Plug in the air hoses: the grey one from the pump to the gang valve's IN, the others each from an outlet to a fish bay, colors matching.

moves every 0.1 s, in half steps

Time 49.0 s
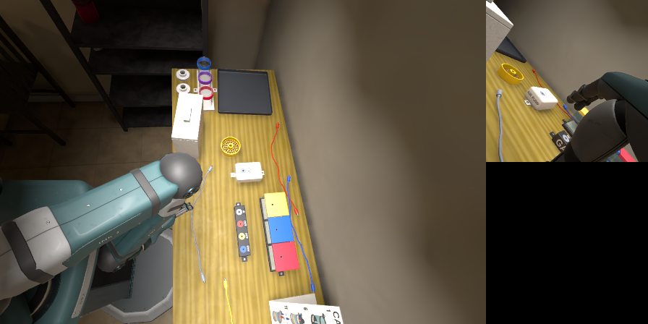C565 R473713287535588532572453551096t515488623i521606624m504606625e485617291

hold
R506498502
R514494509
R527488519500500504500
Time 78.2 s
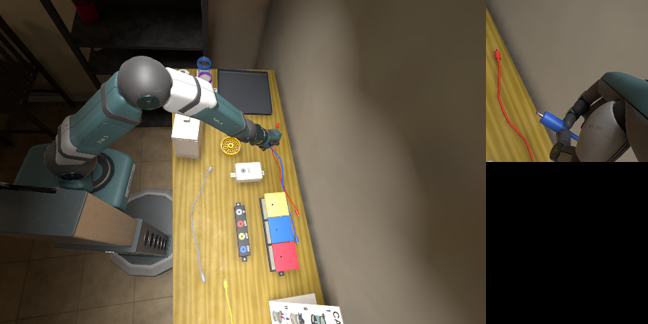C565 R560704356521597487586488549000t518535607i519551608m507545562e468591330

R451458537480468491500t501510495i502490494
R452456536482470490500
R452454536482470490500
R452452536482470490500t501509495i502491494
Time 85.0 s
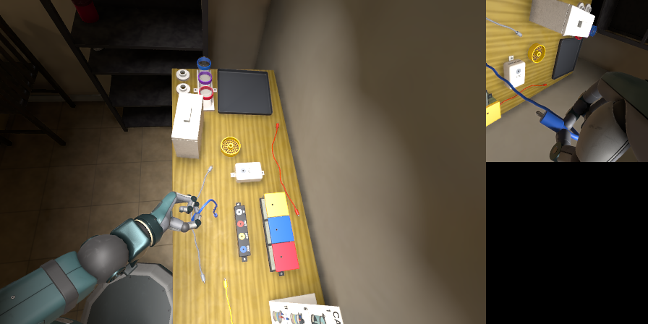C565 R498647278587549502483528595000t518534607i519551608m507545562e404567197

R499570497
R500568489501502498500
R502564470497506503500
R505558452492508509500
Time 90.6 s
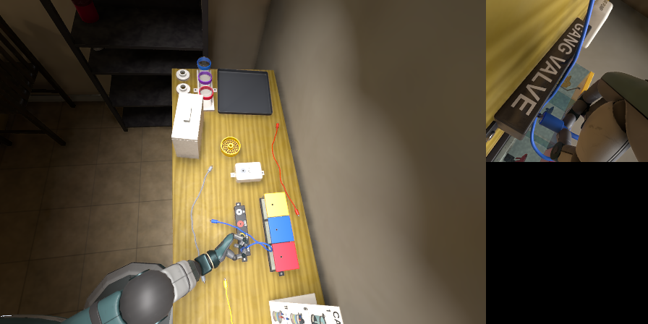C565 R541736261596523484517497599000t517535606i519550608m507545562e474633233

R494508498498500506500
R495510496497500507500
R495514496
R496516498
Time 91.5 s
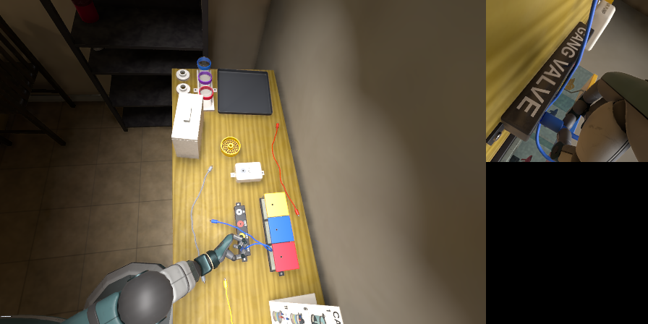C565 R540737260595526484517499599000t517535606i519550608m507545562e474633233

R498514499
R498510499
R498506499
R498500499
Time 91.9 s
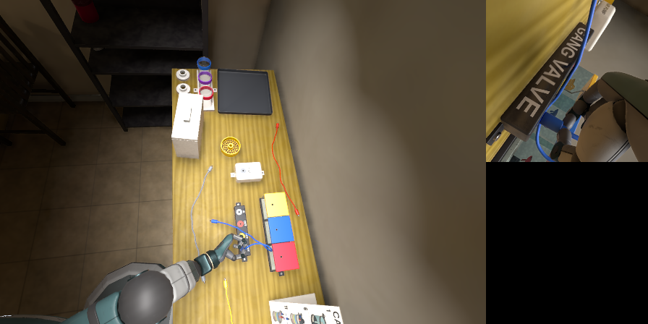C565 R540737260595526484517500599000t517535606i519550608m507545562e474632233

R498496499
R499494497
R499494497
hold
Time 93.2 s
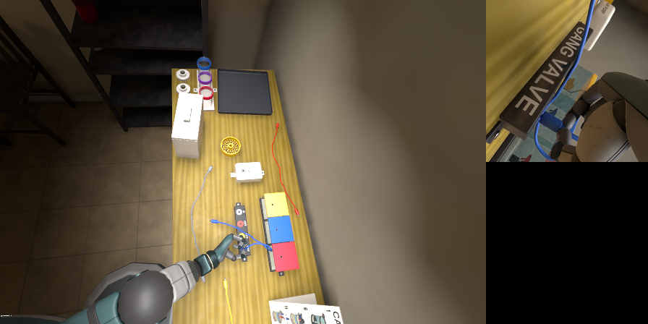C565 R540736260595526484517499599000t517535606i519550608m507545562e474632233

hold
Rt503518490i504484488m500500501
Rt502511495i502492493m500500502
Rt500500498i499507498m500499505
Rt500492500i498515500m500498510
Rt500490501i498517500m500499506
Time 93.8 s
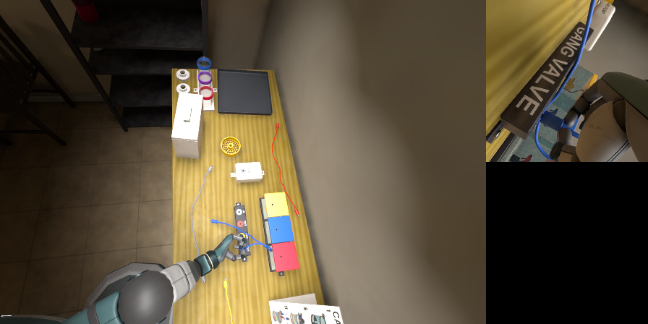C565 R540736260595526484517500599001t517534605i519557607m507544568e474631233

Rt500490502
Rt500496500i500505500m500500504
hold
Ri500499500
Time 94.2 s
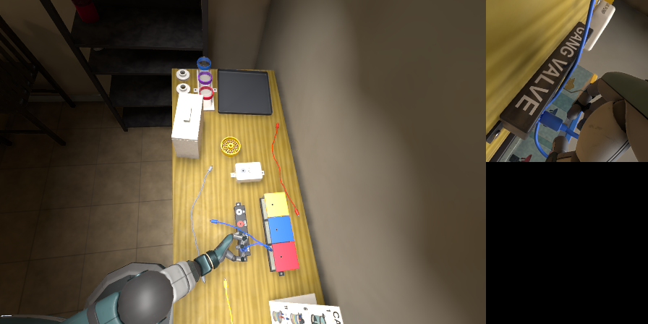C565 R540736260595526484517500599016t517526606i518569607m507543574e474631233

Rt500501500
R497498501
R488496502500498500500
R479490504499498502500
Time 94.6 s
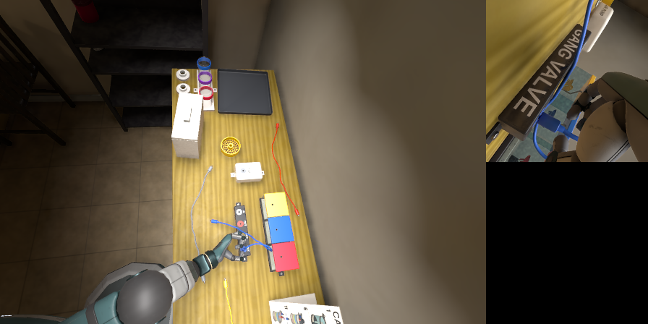C565 R538736260595527484516500599014t517526606i517568607m507543575e473631233

R470482504497496503500
R463474506496496505500
R462462507493496512500
R466454507491496516500
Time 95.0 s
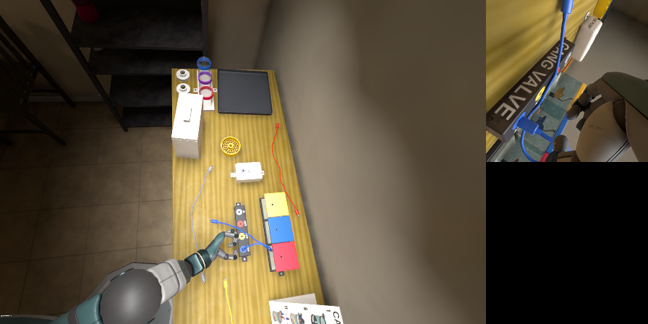C565 R531729262594532486513505599014t517526606i517568607m507543575e470622234

R477462503492498514500
R487476501496498509500
R495490502
R499498502499500502500
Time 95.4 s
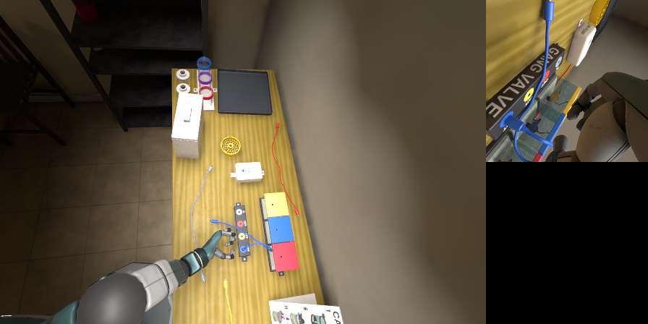C565 R528725262592537486511508599014t517526606i517568607m507543575e465613233

hold
hold
R499498502501500503500
R496496505501502507500
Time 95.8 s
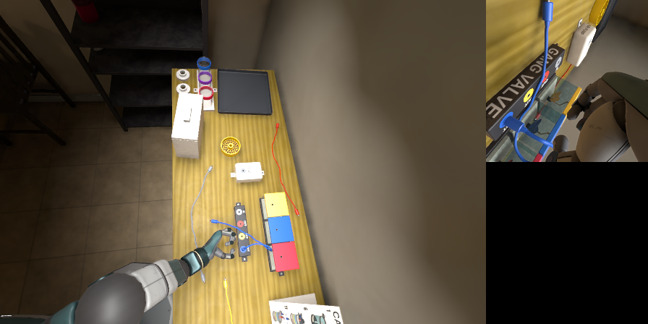C565 R528725263591538486511508599014t517526606i517568607m507543575e465612233

R490494509505502513500
R485492513509504519500
R484490517510506526500
R481488518511508531500
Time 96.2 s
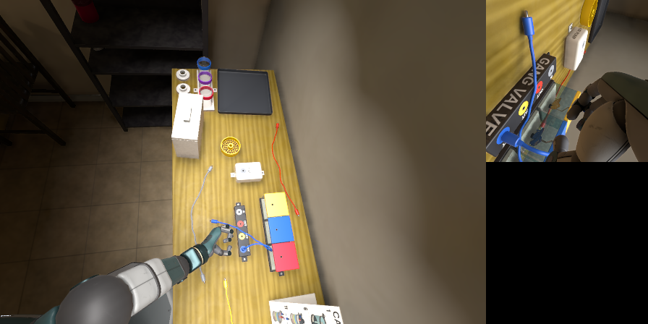C565 R525724265584553486514504599014t517526606i517568607m507543575e462607233

R480488522510510533500
R479488524509510534500
R481486524508512532500
R482486522508512532500
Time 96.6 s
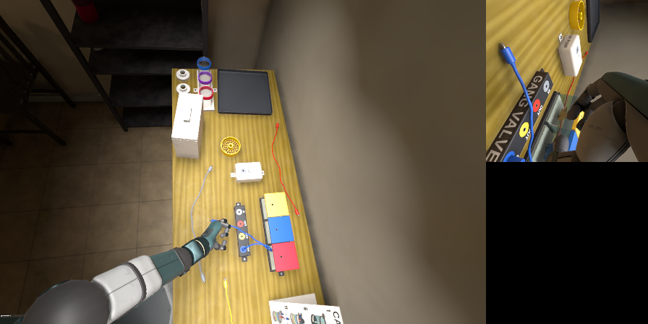C565 R520722270567572484521502598014t517526606i517568607m507543575e456599232

R479488524507514534500
R479490524505514533500
R481490524504516530500
R481490524504518530500
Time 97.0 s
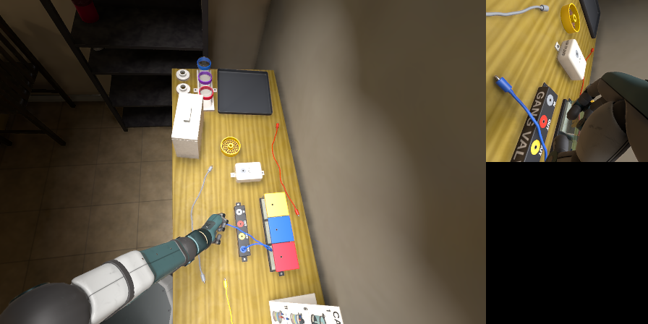C565 R515720275546587481532504595014t517526606i517568607m507543575e451595231

R481488524504518530500
R481490524502518529500
R481490524501520529500
R481490524501520529500
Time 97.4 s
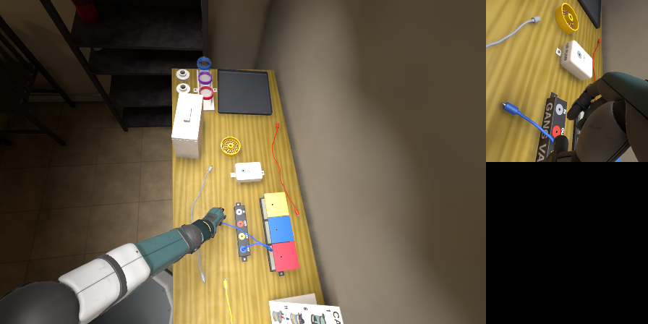C565 R510718279523595477543511589014t517526606i517568607m507543575e449593232

R481490524499522528500
R482492522497522527500
R482494521496520524500
R485494520498516519500
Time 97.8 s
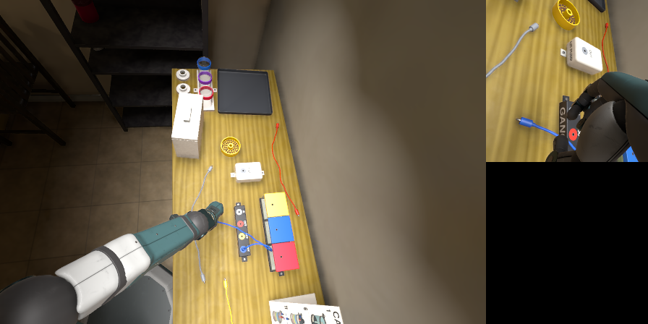C565 R505717284501596474553522582014t517526606i517568607m507543575e448593234

R490494513499512513500
R492498508499508508500
hold
hold
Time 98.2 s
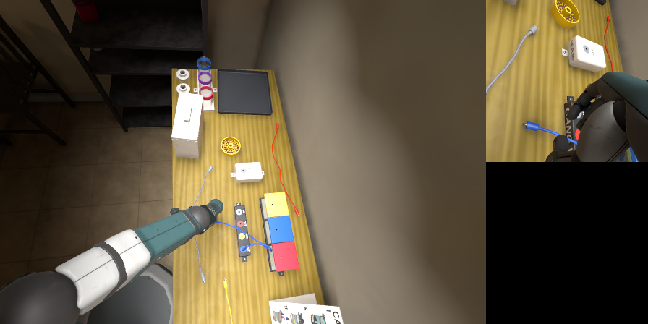C565 R504716285495596473556525579014t517526606i517568607m507543575e448594235

hold
R506500501500504500500
R515500500501508503500
R530500500503514503500
R546500500505520504500
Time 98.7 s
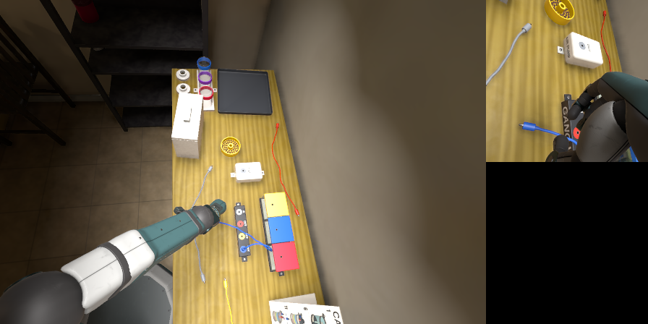C565 R507717285492596474560525576014t517526606i517568607m507543575e449595235

R560500502507526505500
R569502502507530505500
R575502502509532504500
R578502501509532504500
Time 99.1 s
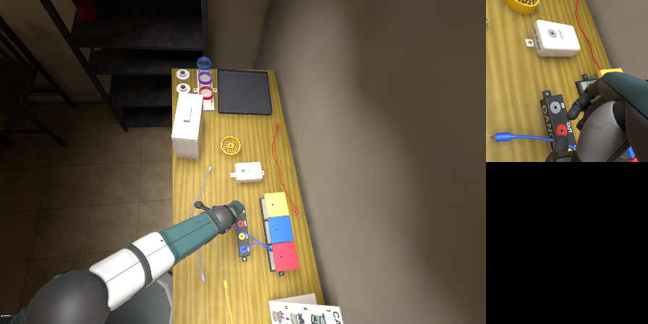C565 R521717286483597482574524562014t517526606i517568607m507543575e456602235

R578502501508532506500
R578502501508532506500
R578502501509532504500
R576502500509532504500
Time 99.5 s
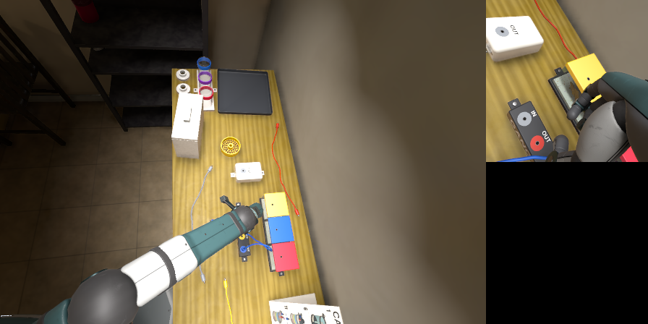C565 R537717287476597493586525544014t517526606i517568607m507543575e464612235

R567502501509528504500
R557502499507524503500
R539500500506516502500
R524500500504510500500
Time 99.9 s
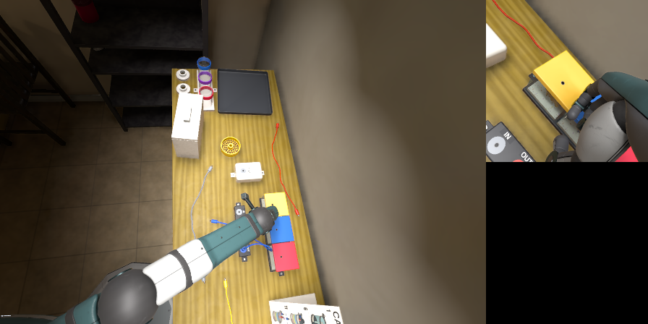C565 R549718288472596502592526529014t517526606i517568607m507543575e469621234

hold
hold
hold
B500500504
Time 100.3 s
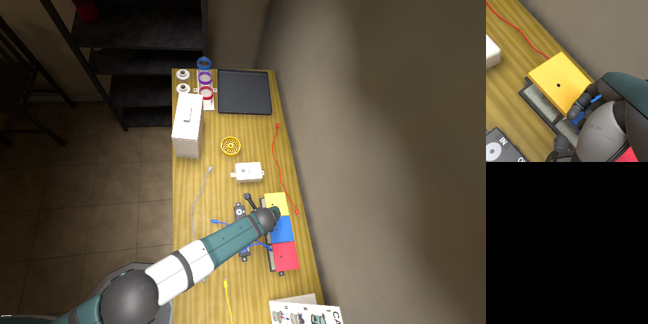C565 R550718288473596504593525528014t517526606i517568607m507543575e470622234

B500500515
B500500532
R499500502 B500500547
R498500504 B500500559
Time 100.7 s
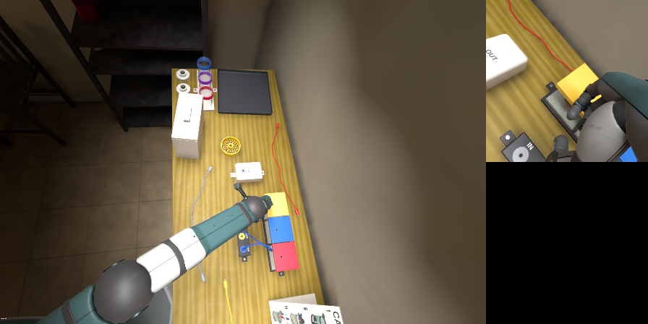C565 R541718300473596502590525535014t517526606i517568607m507543575e465622240

B500500567
B500500570
R498498499 B500500569
B500500564
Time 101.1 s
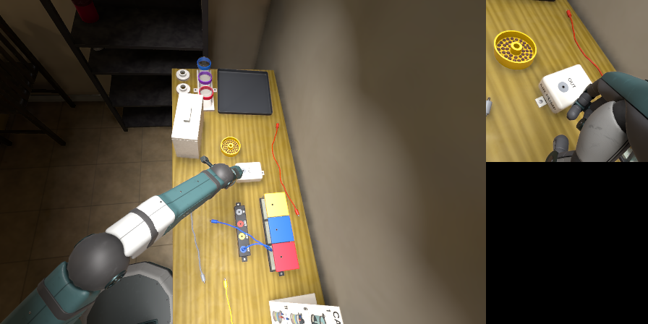C565 R513718327473596496581525553014t517526606i517568607m507543575e451622252

B500500554
R501500499 B500500541
B500500526
R503500500 B499500510
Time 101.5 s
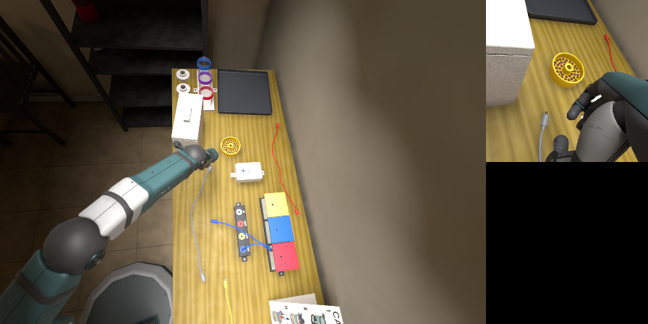C565 R493717340474596493573525563014t517526606i517568607m507543575e441622258

R503500500 B492500501
R501500499 B481500498
B468500499
B456500500
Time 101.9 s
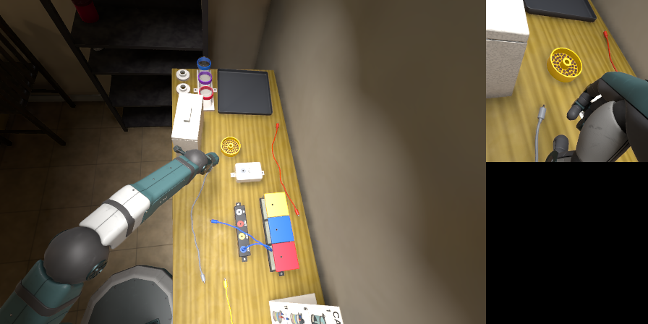C565 R496718333474596492573525563014t517526606i517568607m507543575e444622251

B447500500
B441500500
B437500500
B436500500
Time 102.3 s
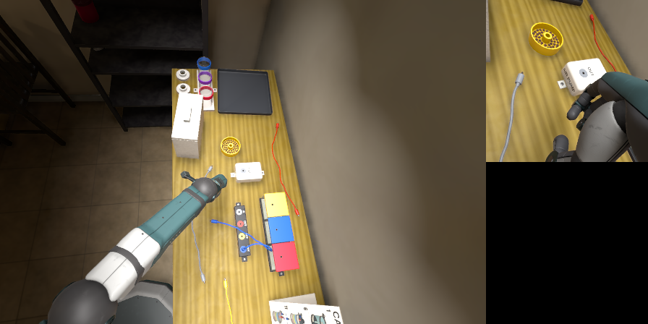C565 R504718310474596492573525563014t517526606i517568607m507543575e452622228

B438500500
B443500500
B451500501
B462500501
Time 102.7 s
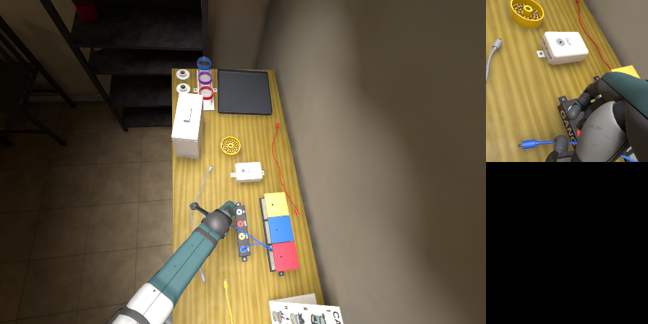C565 R512717286474596493573525563014t517526606i517568607m507543575e460622204

B474500500
B486500500
hold
hold
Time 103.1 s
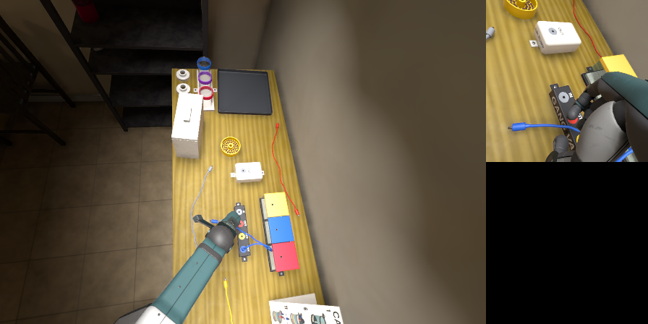C565 R514717279474596493573525563014t517526606i517568607m507543575e463622197

hold
hold
hold
R499504501500496497500
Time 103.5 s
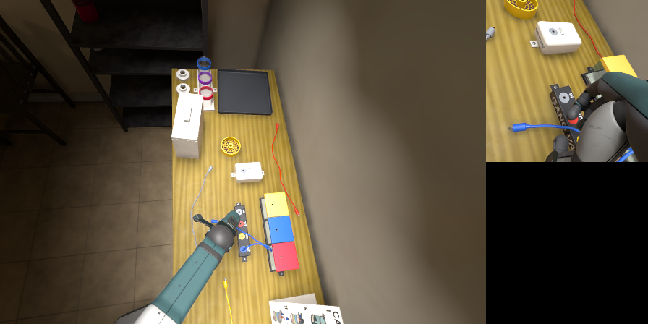C565 R514718280474596493573525563014t517526606i517568607m507543575e463622198

R497508503502492496500
R497514503502488493500
R497520506502482490500
R495526507501476486500
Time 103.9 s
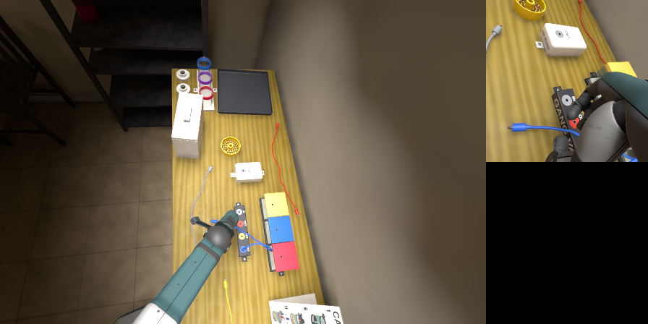C565 R514721280480598491568521570014t517526606i517568607m507543575e462623198

R494530508502472482500
R492532510502472482500
R492534510502472482500
R492534510502472479500
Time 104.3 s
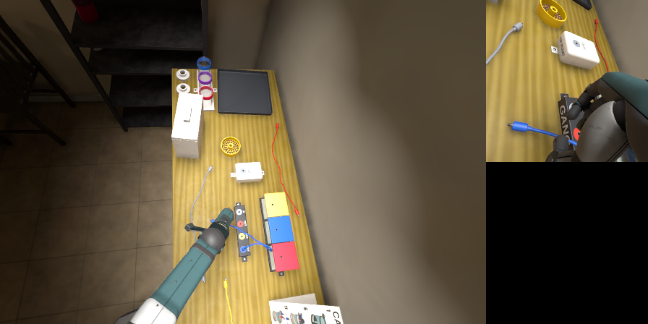C565 R513727282495599490554511583014t517526606i517568607m507543575e461625200

R494532508502472479500
R494530508502472479500
R493532507501474480500
R493530507499476482500
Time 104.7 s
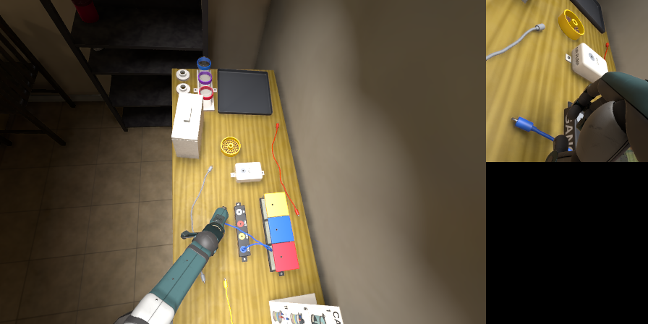C565 R513734284512599492537503593014t517526606i517568607m507543575e461628201

R494524505501480483500
R496516504501486489500
R497510503500492494500
R500504503500496497500
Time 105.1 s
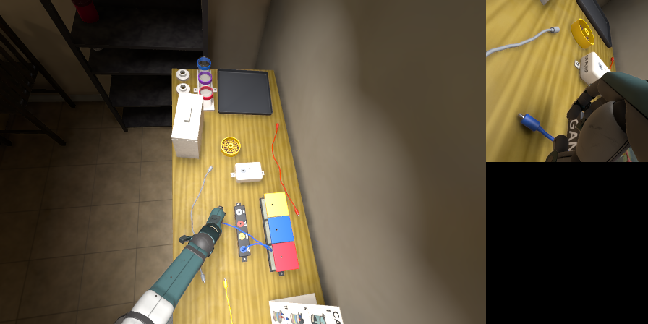C565 R512738285522597494527500596014t517526606i517568607m507543575e460630202

hold
hold
hold
R500508500t500501500i500499500
R501518501501502501500t500506498i501494498m500500498
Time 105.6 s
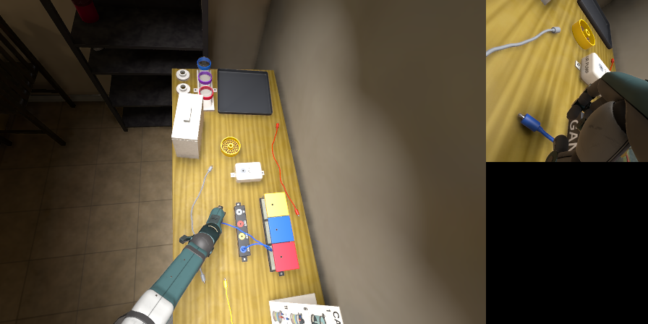C565 R512739285523597494526500597014t517527606i517568607m507543575e460630202

R503530503t500502500i500498500m500500499
R503538503501502501500t500507497i501493497m500500498
R501532504501502501500t500501501i500499501m500500501
R501526501t500503499i500496499m499500500
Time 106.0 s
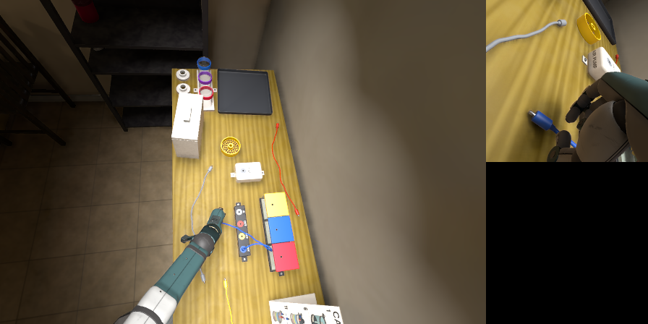C565 R513746286521598494528500596005t518532605i518562606m507543573e461637204

R501520501t500498502i499501502m500500501
R501520501t501503499i501496499m500500499
R499520501t500498501i500502501m500500501
R499520499
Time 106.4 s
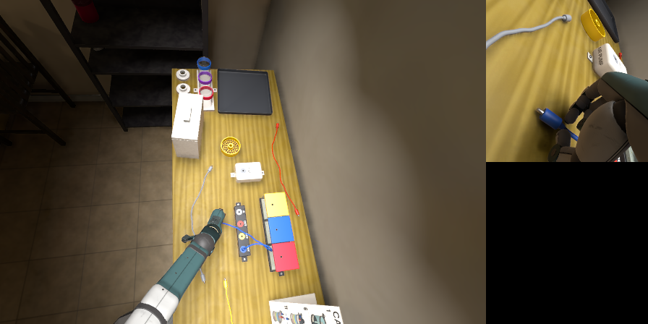C565 R513750286521598494528500596004t518533605i518560607m506543573e461641204

R500516500
R500512500
R500508500
hold
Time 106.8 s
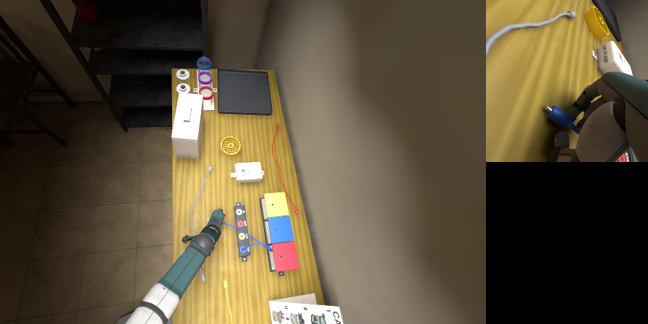C565 R513753286521598494528500596008t518531606i518563607m506543574e462643204

hold
hold
R500504500
R500508500
hold
